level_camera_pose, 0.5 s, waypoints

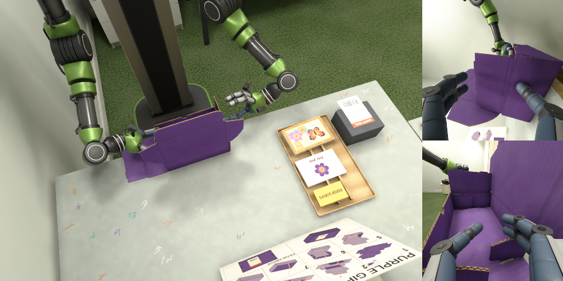R -217 900 475, 98 21 -5, -1 -19 -98, 33, tips 0 -25 145, 12 24 146, -12 25 146. L -10 875 581, -88 -22 -42, -21 98 -7, 84, tips 0 51 145, 12 -51 147, -12 -51 146. Base. Camera 974, -7 88 47, 100 8 0
R446725369598521495499481402033t500500500i500500500m500500500 L497719395412478458479598493084t500500500i500500500m500500500 B500500500

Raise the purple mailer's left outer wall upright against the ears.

R446726369598520496499482402033 L496721395412482457483598494066t500490500i500509500m500509500
